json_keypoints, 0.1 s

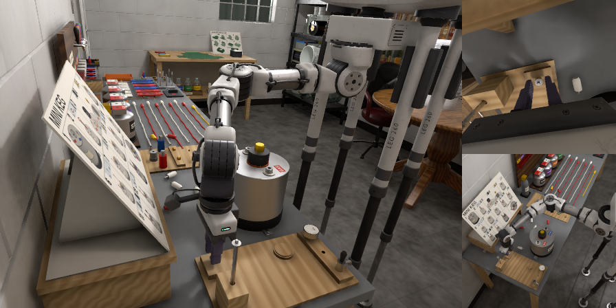R 818 147 52, 1 1 -100, -26 -97 -1, 25. Base. Camera 1103 533 518, -57 -70 -43, -80 60 7
{"arm": {"points": [816.7, 146.2, 172.1, 823.5, 169.1, 52.3, 811.9, 125.6, 51.8]}, "base": [0.0, 0.0, 0.000]}

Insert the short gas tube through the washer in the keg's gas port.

{"arm": {"points": [816.7, 146.8, 166.6, 823.5, 169.8, 46.9, 811.9, 126.3, 46.4]}, "base": [-0.2, -0.1, 0.000]}
